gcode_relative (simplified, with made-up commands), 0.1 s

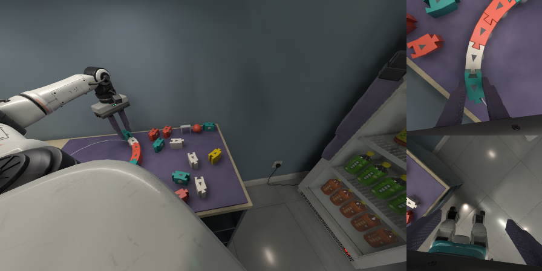R 371 -42 336, 0 0 -100, 0 -100 0, 128. L 212 694 77, 0 0 -100, -95 -32 0, 32. Base. Head 46 40. Camera 129 61 488, 53 55 -64, 72 -70 0

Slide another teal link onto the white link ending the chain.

T2 G91 G1 X0.3 Y0.5 Z-7.3 A0.0 B0.0 C0.2 S21.0
